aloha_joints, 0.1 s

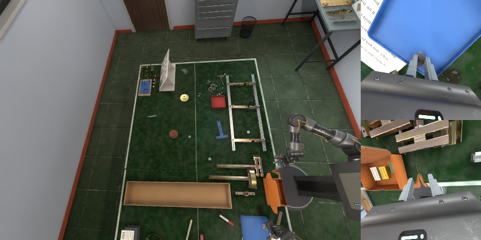R joints 92 38 -116 131 -54 -26 -6, 421 -186 123, 21 23 -95, 3 -97 -23, 36. L joints 84 32 -118 86 -57 -13 -11, 571 299 30, 16 7 -98, 42 -91 0, 18. Torso joints 756. Base. Camera 1119 -72 1584, 9 -37 -93, -99 0 -10
[1.469, 0.554, -2.053, 1.500, -0.997, -0.225, -0.187, 0.17, 1.610, 0.664, -2.032, 2.282, -0.948, -0.454, -0.106, 0.33, 0.756, 0.000, 0.000, 0.000]

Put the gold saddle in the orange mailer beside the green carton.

[1.527, 0.577, -2.032, 1.564, -1.058, -0.209, -0.152, 0.14, 1.610, 0.664, -2.032, 2.283, -0.948, -0.455, -0.105, 0.33, 0.756, 0.000, 0.000, 0.000]
